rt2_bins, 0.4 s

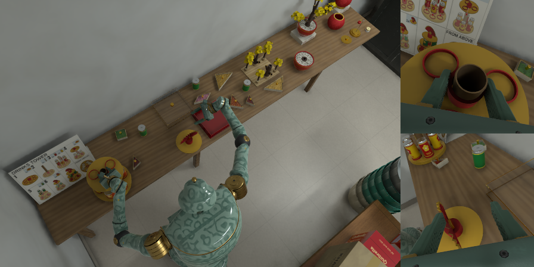R 621 -369 194, 29 79 -54, 94 -35 -1, 70. L 626 285 214, 81 16 -56, 20 -98 0, 51. Base. Camera -107 194 1942, 32 -27 -91, -59 -81 4

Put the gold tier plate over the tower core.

0 128 128 128 128 128 128 94 128 129 87 128 128 128 147 128 128 128
